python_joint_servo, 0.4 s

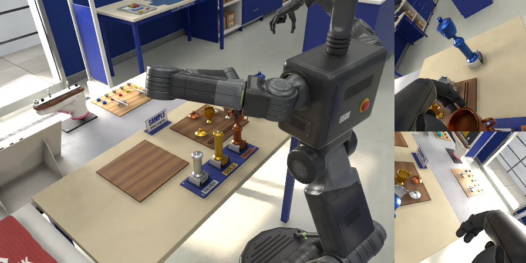R joints 74 57 -38 74 90 -92 -32, 520 -397 376, 1 0 -100, 71 71 0, 69, tips 15 5 124, 23 89 126, 7 88 126, -10 40 66, -21 39 60. L joints 101 44 -117 133 51 -44 55, 336 62 195, 0 -1 -100, -62 78 0, 60, tips 15 -10 124, 24 -85 126, 6 -84 126, -10 -40 66, -21 -39 59. Torso joints 391. Base. Camera -517 865 926, 67 -47 -58, -60 -80 -6
right.servo_j([1.285, 0.999, -0.671, 1.299, 1.573, -1.600, -0.553])
right.gripper.move(0.069)
right.move_thumb(0.015, 0.005, 0.124)
right.move_index(0.023, 0.089, 0.126)
right.move_middle(0.007, 0.088, 0.126)
right.move_ring(-0.010, 0.040, 0.066)
right.move_little(-0.021, 0.039, 0.060)
left.servo_j([1.768, 0.770, -2.041, 2.329, 0.890, -0.766, 0.962])
left.gripper.move(0.060)
left.move_thumb(0.015, -0.010, 0.124)
left.move_index(0.024, -0.085, 0.126)
left.move_middle(0.006, -0.084, 0.126)
left.move_ring(-0.010, -0.040, 0.066)
left.move_little(-0.021, -0.039, 0.059)
torso.move(0.391)
base.move(0.000, 0.000, 0.000)

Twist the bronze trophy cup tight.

right.move_thumb(0.015, 0.004, 0.124)
right.move_index(0.024, 0.089, 0.126)
right.move_middle(0.007, 0.088, 0.125)
left.servo_j([1.748, 0.770, -2.035, 2.325, 0.875, -0.775, 0.964])
left.gripper.move(0.034)
left.move_thumb(0.015, -0.018, 0.124)
left.move_index(0.024, -0.078, 0.125)
left.move_middle(0.006, -0.075, 0.124)
left.move_ring(-0.010, -0.040, 0.065)
left.move_little(-0.022, -0.040, 0.059)
